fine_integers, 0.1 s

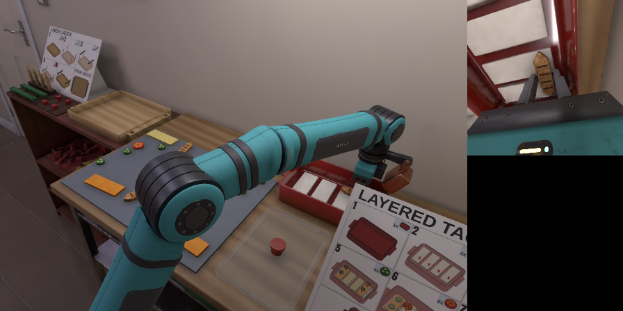R 905 -22 34, 0 0 -100, 93 37 0, 33. Camera 208 -360 620, 48 67 -57, 82 -56 3
90465,-2219,3420,-17653,-25959,12,3318

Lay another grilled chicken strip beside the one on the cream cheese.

90401,-2082,7276,-17657,-25974,13,3261
